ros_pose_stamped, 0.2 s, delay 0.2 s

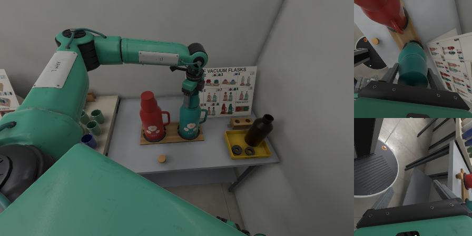R 218 -60 -6, -5 73 -68, 32 65 69, 110. L 609 208 261, 0 1 -100, 99 -11 0, 76. Base. Head 27 50. Camera 122 36 737, 57 29 -77, 45 -89 0
right_pose: {position: {x: 0.2184, y: -0.0595, z: -0.0059}, orientation: {x: -0.141, y: -0.905, z: -0.392, w: 0.087}}
right_gripper: {position: 0.1100}
left_pose: {position: {x: 0.6088, y: 0.2075, z: 0.2607}, orientation: {x: -0.746, y: -0.666, z: -0.001, w: 0.003}}
left_gripper: {position: 0.0759}
base: {forward: 0.0000, left: 0.0000, turn_left: 0.000}
head: {pan: 0.470, tilt: 0.872}

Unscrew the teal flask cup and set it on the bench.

right_pose: {position: {x: 0.2182, y: -0.0596, z: -0.0059}, orientation: {x: -0.140, y: -0.905, z: -0.393, w: 0.086}}
left_pose: {position: {x: 0.6086, y: 0.2068, z: 0.2641}, orientation: {x: -0.683, y: -0.730, z: -0.001, w: 0.003}}
left_gripper: {position: 0.0660}
